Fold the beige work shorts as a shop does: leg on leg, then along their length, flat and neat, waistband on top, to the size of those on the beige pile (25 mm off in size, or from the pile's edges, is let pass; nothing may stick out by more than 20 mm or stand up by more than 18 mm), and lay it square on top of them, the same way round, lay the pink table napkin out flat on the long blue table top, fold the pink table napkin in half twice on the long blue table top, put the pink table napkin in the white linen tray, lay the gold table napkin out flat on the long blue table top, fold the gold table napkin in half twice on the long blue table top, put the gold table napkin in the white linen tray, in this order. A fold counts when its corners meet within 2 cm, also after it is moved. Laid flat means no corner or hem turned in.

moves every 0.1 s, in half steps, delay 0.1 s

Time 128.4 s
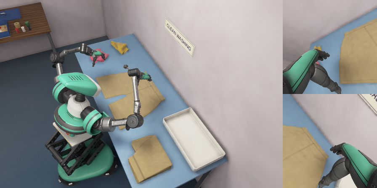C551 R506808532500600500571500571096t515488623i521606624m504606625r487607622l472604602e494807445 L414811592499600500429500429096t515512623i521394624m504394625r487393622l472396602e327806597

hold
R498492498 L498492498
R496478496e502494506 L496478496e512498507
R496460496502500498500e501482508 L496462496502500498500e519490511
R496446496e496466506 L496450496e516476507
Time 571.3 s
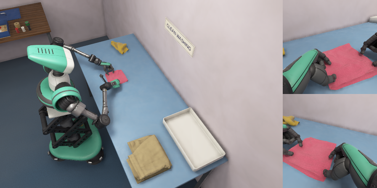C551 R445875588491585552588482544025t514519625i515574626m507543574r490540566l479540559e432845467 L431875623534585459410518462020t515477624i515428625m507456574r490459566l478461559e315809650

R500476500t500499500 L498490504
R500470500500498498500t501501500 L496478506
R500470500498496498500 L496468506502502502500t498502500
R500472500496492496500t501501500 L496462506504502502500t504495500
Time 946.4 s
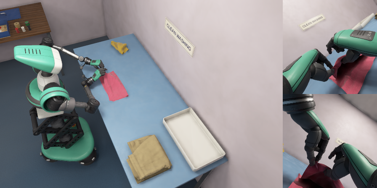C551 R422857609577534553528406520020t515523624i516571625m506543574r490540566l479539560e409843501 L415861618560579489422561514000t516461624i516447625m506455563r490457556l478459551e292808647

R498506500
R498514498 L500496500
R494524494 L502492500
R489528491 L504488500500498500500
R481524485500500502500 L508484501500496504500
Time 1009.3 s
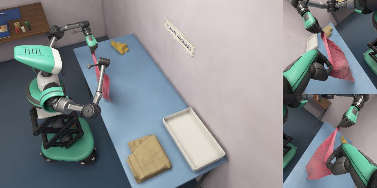C551 R430788536500600500466500594000t515543622i516555624m506545562r490543556l478542551e424787450 L403788595500600500451500587000t510455621i517448624m506455563r490457556l478459551e324774644

R525536512e502514500 L527536510
R531536514 L531534514
R535532516 L533534516t509474486
R535530518 L535530518
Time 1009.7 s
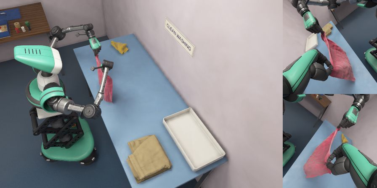C551 R436795539500600500466500594000t515543622i516555624m506545562r490543556l478542551e424790450 L409795597500600500450500587000t510455621i517448624m506455563r490457556l478459551e326777644

R535530518 L537530518
R535530518500500500500 L537530518
R535530518 L535530516e522504495
R537530516 L535530516e518504495
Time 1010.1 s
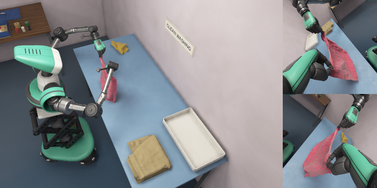C551 R444802543499600500466500594000t514543622i516555624m506545562r490543556l478542551e426792454 L417802601500600500450500587000t510455621i517448624m506455563r490457556l478459551e331779643

R535530516 L535530516e522502493
R535532516 L533532516e524510494
R535534516 L535532516e526514494
R533530518 L535530516e524508492
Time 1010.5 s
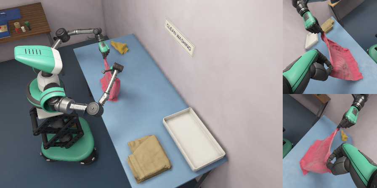C551 R451809546499600500466500594000t514543622i516555624m506545562r490543556l478542551e427795458 L425808604500600500450500587000t510455621i517448624m506455563r490457556l478459551e336780642

R531534516 L533536516
R531534516 L531534516
R533534516 L533534516
R533534516 L533534516
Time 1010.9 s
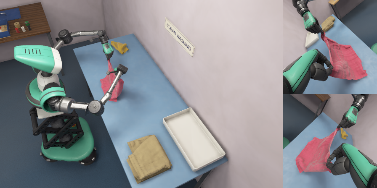C551 R458816550500600500466500594000t514543622i517555624m506545562r490543556l478542551e428797463 L432816607500600500450500587000t510455621i517448624m506455563r490457556l478459551e341783640

R533534516 L533534516
R533534514 L533534514
R531534514 L531534514
R529530514 L527530514
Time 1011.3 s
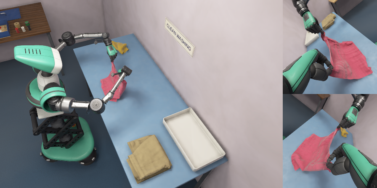C551 R465822552500600500466500594000t514543622i517555624m506545562r490543556l478542551e429799468 L438822610500600500450500587000t510455621i517448624m506455563r490457556l478459551e347786638

R525526512 L525526512
R519520509 L519520509
R512514505 L512514505
L506506502
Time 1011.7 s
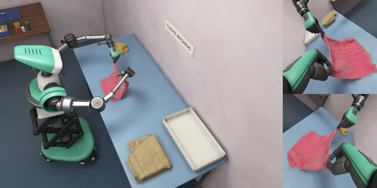C551 R470828555500600500466500594000t514543622i517555624m506545562r490543556l478542551e429801473 L443828613500600500450500587000t510455621i517448624m506455563r490457556l478459551e352789635

hold
hold
hold
hold
R500500500
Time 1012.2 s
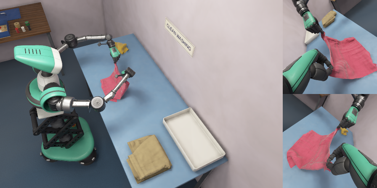C551 R471829555500600500466500594000t514543622i516555624m506545562r490543556l478542551e429801474 L444829613500600500450500587000t510455621i517448624m506455563r490457556l478459551e353789634

B502500500
B508500500
B514500500
B520500500
B525500499
